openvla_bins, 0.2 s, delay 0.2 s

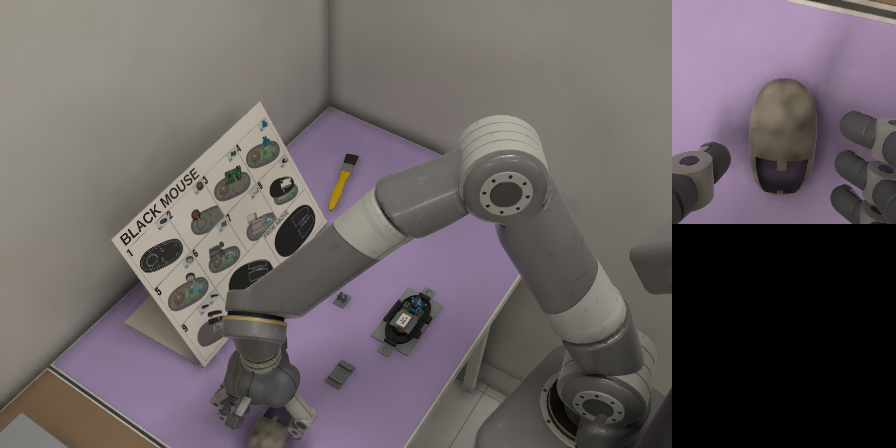R -111 316 1281, 0 68 74, -90 -33 30, 75, tips 0 -51 176, 30 47 178, 0 48 178, -30 48 178. Base. Camera 1220, 0 -68 -74

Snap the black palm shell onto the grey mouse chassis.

128 129 129 128 128 128 125 128 128 128 128 128 128 128 128 128 128 128 128 128 128 128
